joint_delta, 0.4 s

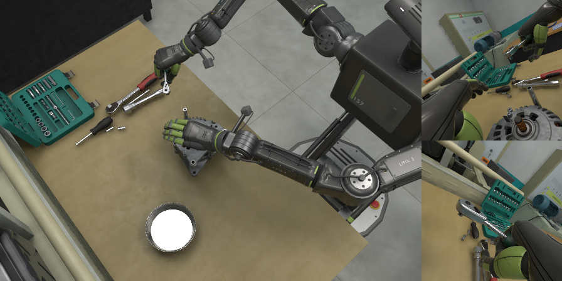R joints 26 101 -31 111 51 -45 65, 472 -524 915, 29 -9 -95, 86 -41 30, 0, tips 29 51 118, 20 40 62, 5 41 64, -10 37 58, -21 32 53. L joints 86 -14 -88 53 86 -27 10, 530 -316 907, 6 -46 -89, -50 76 -42, 96, tips 15 26 115, 21 -116 118, 4 -118 118, -13 -118 115, -29 -115 94. Torso joints 298. Camera 855 181 1968, -30 -37 -88, -76 65 -1

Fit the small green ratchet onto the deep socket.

R500501500500502501499500t500501500i500499500m501501500r499503498l501500500 L496500498501495504503500t500498502i500500499m500501501r500499499l500500500
